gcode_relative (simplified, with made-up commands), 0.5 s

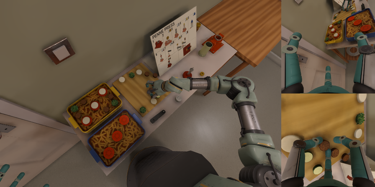R 589 -192 32, 45 21 -87, 76 -60 25, 36, tips 0 -25 146, 22 12 146, -23 14 146. L 442 462 247, 57 -74 -34, -81 -58 -9, 142, tips 0 82 147, 71 -41 147, -71 -41 147. Base. Camera 336 96 840, 29 -25 -92, -50 -86 7

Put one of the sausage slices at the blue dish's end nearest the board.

T1 G91 G1 X-0.5 Y0.2 Z29.4 A0.0 B0.0 C0.0 S33.0
